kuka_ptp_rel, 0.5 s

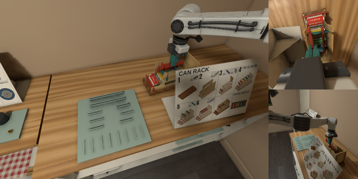R joints 60 91 -103 89 91 -77 -54, 876 -237 194, 0 0 -100, 99 -12 0, 5. Torso joints 575. Base. Camera 510 162 609, 56 -27 -79, -43 -90 0

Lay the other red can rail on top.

PTP_REL {A1 -0.32, A2 -3.27, A3 -1.47, A4 -3.43, A5 -2.44, A6 1.65, A7 -2.37}
GRIP(0.3)
SET_torso({t1 1.0})
